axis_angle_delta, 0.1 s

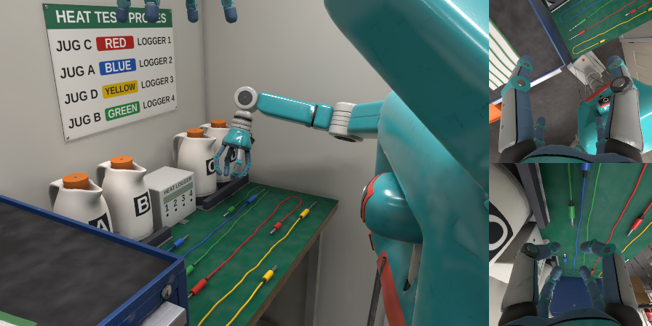R 464 -530 130, 17 37 -91, -50 83 25, 44, tips 0 -29 123, 29 0 123, 0 29 123, -29 0 123. L 417 -37 543, 0 0 -100, 0 -100 0, 126, tips 0 73 123, 73 0 123, 0 -73 123, -73 0 123. Base. Camera 230 468 532, 18 -92 -34, -98 -19 0

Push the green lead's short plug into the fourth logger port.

right position: 0.5 -1.3 -4.8; rotation: -0.79 0.54 0.27 7.4; gripper: 4.4; thumb: 0.0 0.0 0.0; index: 0.0 0.0 0.0; middle: 0.0 0.0 0.0; ring: 0.0 0.0 0.0
left position: 0.0 0.0 0.0
